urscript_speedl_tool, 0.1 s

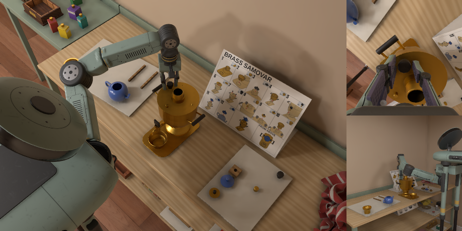R -23 1077 938, 0 100 1, 99 0 12, 35. Base. Camera 1311, -1 81 58, 100 1 0

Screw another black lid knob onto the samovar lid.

speedl(in_tool([-0.010, 0.008, -0.111, 0.00, 0.00, 0.00]), a=5)
rq_move(181)
set_base([0.000, 0.000, 0.00])
